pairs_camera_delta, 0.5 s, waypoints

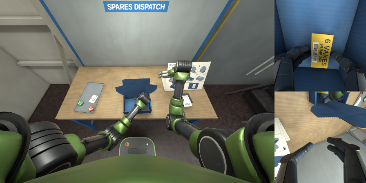R 210 -126 763, -53 7 84, -85 -6 -53, 37, tips 0 -28 145, 12 26 146, -12 26 146. L 54 118 926, 0 53 85, -4 -85 53, 60, tips 0 39 145, 12 -38 147, -12 -38 147. Base. Head 0 58. Camera 1668, 0 -53 -85

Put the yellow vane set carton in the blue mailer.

R: position x=+0 y=+0 z=+0 rotation rx=+0.0 ry=+0.0 rz=+0.0 grip=+1 index index_x=+0 index_y=-1 index_z=+0 middle middle_x=+0 middle_y=+0 middle_z=+0 | L: position x=+1 y=-20 z=-34 grip=+6 thumb thumb_x=+0 thumb_y=+3 thumb_z=+0 index index_x=+0 index_y=-2 index_z=+0 middle middle_x=+0 middle_y=-3 middle_z=+0 | base forward=+0 left=+0 turn_left=+0.0
